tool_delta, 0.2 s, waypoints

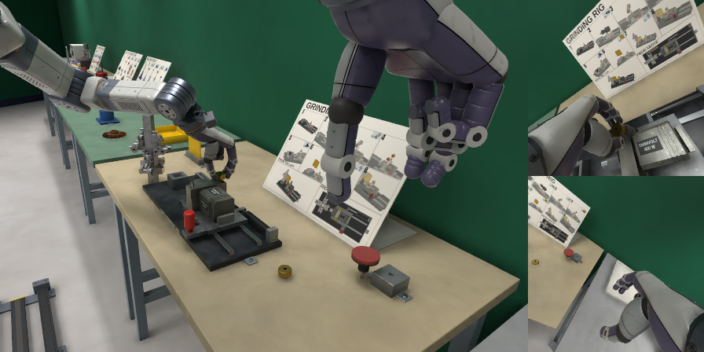R 95 100 251, 0 100 0, 87 0 49, 71, tips 15 4 124, 23 90 126, 6 90 125, -10 41 66, -22 39 59. L -98 346 838, 0 100 0, -73 0 -68, 20, tips 16 -30 124, 24 -64 125, 6 -65 124, -10 -40 63, -21 -39 58. Base. Camera 466, 1 38 92, 100 -4 0

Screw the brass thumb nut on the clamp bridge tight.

R500501500500500500501t500500500i500500500m500500500r500500500l500500500 L499499500500500556484t502470487i498513496m499513495r500500498l501500497 B500500500
